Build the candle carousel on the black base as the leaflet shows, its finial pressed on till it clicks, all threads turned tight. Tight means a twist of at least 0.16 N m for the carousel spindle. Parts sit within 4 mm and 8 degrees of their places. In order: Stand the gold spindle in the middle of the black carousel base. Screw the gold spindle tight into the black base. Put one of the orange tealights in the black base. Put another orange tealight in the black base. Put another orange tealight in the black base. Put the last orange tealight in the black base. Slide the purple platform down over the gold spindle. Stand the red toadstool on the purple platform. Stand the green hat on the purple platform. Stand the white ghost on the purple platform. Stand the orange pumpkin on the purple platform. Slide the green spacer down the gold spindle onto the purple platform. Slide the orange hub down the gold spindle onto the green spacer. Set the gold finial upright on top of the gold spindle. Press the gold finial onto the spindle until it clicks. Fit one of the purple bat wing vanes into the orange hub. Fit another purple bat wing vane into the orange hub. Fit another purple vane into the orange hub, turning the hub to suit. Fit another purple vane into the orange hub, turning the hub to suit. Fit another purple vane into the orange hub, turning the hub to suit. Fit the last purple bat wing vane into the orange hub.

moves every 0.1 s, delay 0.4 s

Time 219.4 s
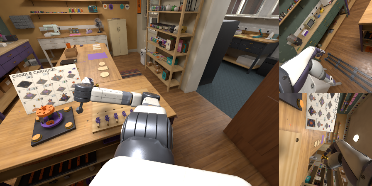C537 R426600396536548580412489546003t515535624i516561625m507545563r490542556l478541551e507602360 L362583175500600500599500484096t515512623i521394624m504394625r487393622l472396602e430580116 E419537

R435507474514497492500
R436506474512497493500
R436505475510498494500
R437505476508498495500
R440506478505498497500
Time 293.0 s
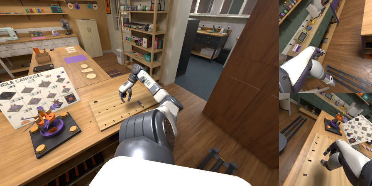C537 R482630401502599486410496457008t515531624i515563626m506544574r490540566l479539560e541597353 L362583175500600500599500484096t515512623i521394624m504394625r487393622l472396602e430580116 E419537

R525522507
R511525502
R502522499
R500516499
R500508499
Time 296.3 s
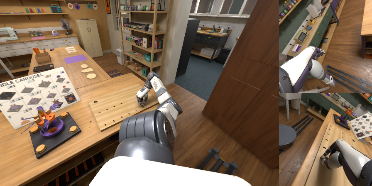C537 R506645408503599486412496452000t515536624i516556626m506544569r490540562l479540555e540600352 L362583175500600500599500484096t515512623i521394624m504394625r487393622l472396602e430580116 E419537

R445479479500511500500
R442478478500516500500m500500497l500501498
R442478477500521501500m500501498r499501499
R444478478500525501500
R443478477499529501500
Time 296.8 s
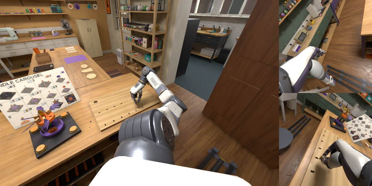C537 R489632402503599486409497459000t515536624i517556626m506544565r491541557l479541552e542600350 L362583175500600500599500484096t515512623i521394624m504394625r487393622l472396602e430580116 E419537

R442478478500531501500m500500499r500502499
R443479478500532501500
R445480479500533501500
R447483479500533502500
R448487479500533502500
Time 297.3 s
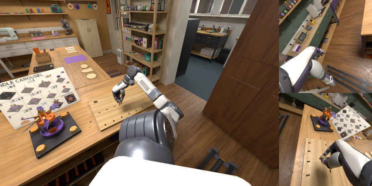C537 R460621390497599486400497502000t515536624i517555626m506545563r490542556l478541551e538606347 L362583175500600500599500484096t515512623i521394624m504394625r487393622l472396602e430580116 E419537

R447490479500533501500
R446493479500532500500
R450495480500529500500
R454496482500527501500t503513496
R457496483500524501500
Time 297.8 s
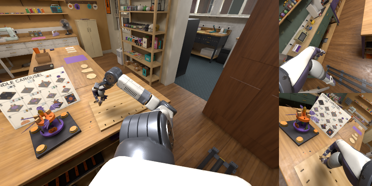C537 R432613379489599491417496556000t515536624i517555626m506545562r490543556l478541551e529605353 L362582175500600500599500484096t515512623i521394624m504394625r487393622l472396602e430580117 E419537

R460497484500521501500
R461497485500519500500e443499500
R455497483500519500500
R446496479500519500500
R442496476500515501500
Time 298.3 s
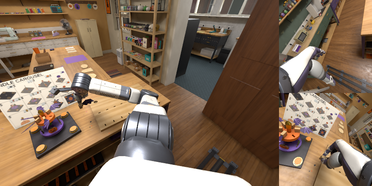C537 R409611371486599497450496587000t516536624i517555626m506545562r490543556l478541551e505595364 L362583175500600500599500484096t515512623i521394624m504394625r487393622l472396602e430580116 E419537

R445496477500511501500
R458500482501506500500
R473504488501503500500
R486506494
R493504498
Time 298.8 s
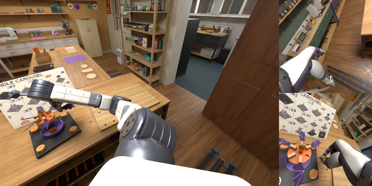C537 R383609361485599501477496597000t516536624i517555626m506545562r490543556l478541551e470599353 L363583175500600500599500484096t515512623i521394624m504394625r487393622l472396602e430580117 E419537

R497502499
hold
hold
hold
hold
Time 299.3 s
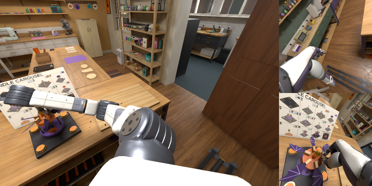C537 R375611357485599502480495598000t516536624i517555626m506545562r490543556l478541551e461599347 L362583175500600500599500484096t515512623i521394624m504394625r487393622l472396602e430580116 E419537

R500501502496501498500
R500502502493501496500
R500503501495500496500
R500503501498500498500
R500504500
R500504500
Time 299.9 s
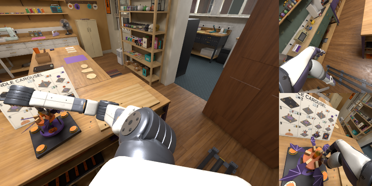C537 R375611358487599499480499598000t516536624i517555626m506545562r490543556l478541551e460599347 L362583175500600500599500484096t515512623i521394624m504394625r487393622l472396602e430580116 E419537

R500505500t503514496i501486495
R500504500
hold
R500501500
hold
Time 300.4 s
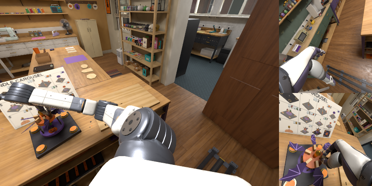C537 R375613358490599495480503598000t516536624i517555626m506545562r490543556l478541551e460599347 L362583175500600500599500484096t515512623i521394624m504394625r487393622l472396602e430580116 E419537

hold
R500503500501498501500
R500505499501496502500
R501505500
R500503501
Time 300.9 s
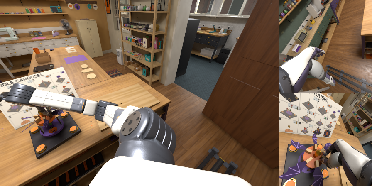C537 R375614358490599495480503598000t516536625i516556626m506545562r490543556l478541551e460600347 L362583175500600500599500484096t515512623i521394624m504394625r487393622l472396602e430580116 E419537

R500502501500497500500
R499501501500495500500
R500500501500496500500
R500500501500498500500
Rt501513495i503485494
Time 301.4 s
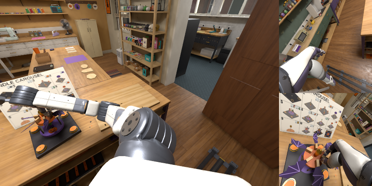C537 R375616358488599496475501597000t517536625i516556626m506545562r490543556l478541551e462601347 L362583175500600500599500484096t515512623i521394624m504394625r487393622l472396602e430580116 E419537

hold
hold
hold
Rt500508498i500491497
Rt500501500i500499500
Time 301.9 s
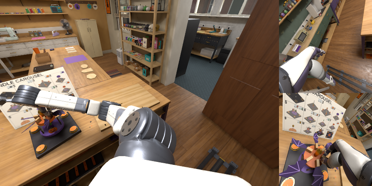C537 R375616358488599495472501596000t517536624i517555626m506545562r490543556l478541551e463601348 L362583175500600500599500484096t515512623i521394624m504394625r487393622l472396602e430580116 E419537

Rt500498500i500502500
Rt500497500i500504500
Rt500494499i499508499m500500502r500499501l500499501
Rr500499502l501498503
Rt499498500i499504500m500500505r500498506l500498505
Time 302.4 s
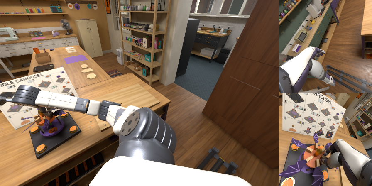C537 R375616358488599495472501596001t516534625i516557626m506545562r490543556l478541551e463601348 L362583175500600500599500484096t515512623i521394624m504394625r487393622l472396602e430580116 E419537

Rm500499508r500499504
R500496500r500497504
R501485500m500501504r500498503l501500502e497492504
R505476500m500500502r500499503
R515473500m500500502l501500502
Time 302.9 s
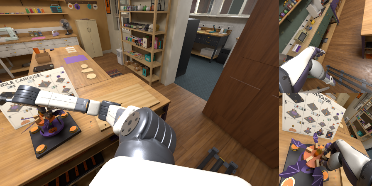C537 R375616358488599495472501596010t516529624i515565626m506544568r490541561l478539555e463601348 L362583175500600500599500484096t515512623i521394624m504394625r487393622l472396602e430580116 E419537

R528473499l500500502
R544472498m500500502r500501501
R552471497r500501501e535478530
R553471497r500501501l500500501e545459540
R548474498r500500501e543453536
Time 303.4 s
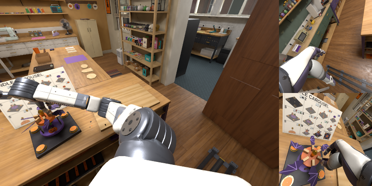C537 R381605358488599495472501596009t515530624i515564626m506544573r490539564l479539558e465597352 L362583175500600500599500484096t515512623i521394624m504394625r487393622l472396602e430580117 E419537

R539481498e535463524
R526487498e524475514
R512493498
R503498499
hold
